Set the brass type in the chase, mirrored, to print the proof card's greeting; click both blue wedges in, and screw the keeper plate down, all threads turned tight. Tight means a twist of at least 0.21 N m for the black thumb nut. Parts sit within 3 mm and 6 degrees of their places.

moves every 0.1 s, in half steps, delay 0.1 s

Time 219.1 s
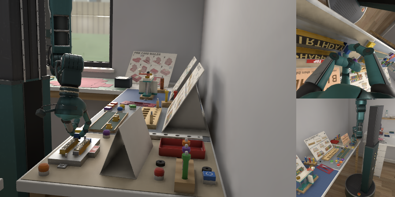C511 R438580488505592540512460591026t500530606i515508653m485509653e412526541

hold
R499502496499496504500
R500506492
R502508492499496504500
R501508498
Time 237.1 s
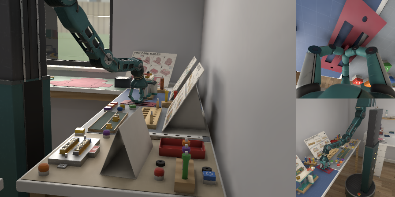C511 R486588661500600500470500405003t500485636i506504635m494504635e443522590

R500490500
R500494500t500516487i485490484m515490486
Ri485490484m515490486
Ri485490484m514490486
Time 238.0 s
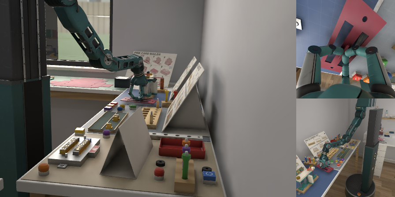C511 R486583661500600500470500405003t500485636i506504635m494504635e443522590

Ri486489484m514489486
R500494500t500517486i486489484m514489486
Ri486489484m514489486
Ri486489484m513489486
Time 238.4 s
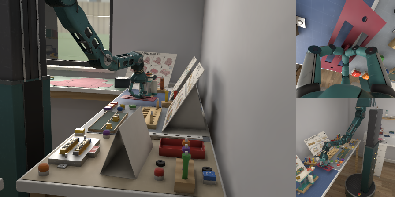C511 R486581661500600500470500405002t500485636i506504635m494504635e443522590

R500498500i486489484m513489486
R500490500i486488484m513489486e499490502
R500474500i486488485m513489487e499474502
R500456500i486488485m513489487e499460502
R500446500i486488485m513488487e500454500
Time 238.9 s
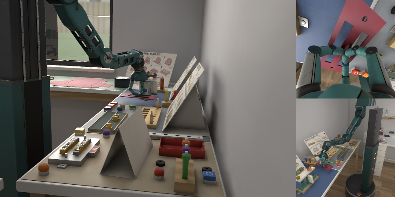C511 R486576661500600500470500405002t500485637i506504636m494504635e443518590

R498442499i486488485m513488487e500454500
R498448499i486488485m513488487e500454500
R500460500i486488485m513488487e500454500
R500476500t500516488i484491482m517490483e500462500
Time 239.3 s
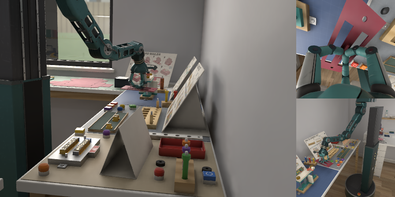C511 R486566661500600500470500405002t500485637i506503636m494504635e443508590

hold
hold
hold
hold
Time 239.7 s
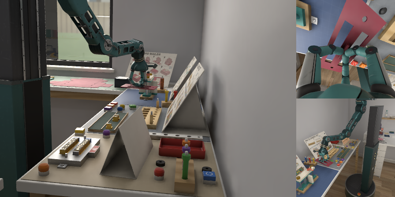C511 R486565661500600500470500405002t500485637i506503636m494504635e443506590

hold
R506496479
R511492453500504500500
R519488414500508500500
R523484386500512500500
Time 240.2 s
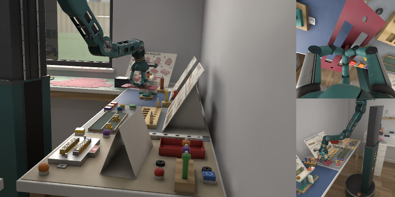C511 R487564655500600500468500405002t500485637i506503636m494504635e442511583

R520482365498516499500
R517480355498516501500
R509480353498518501500
R502480355498518501500
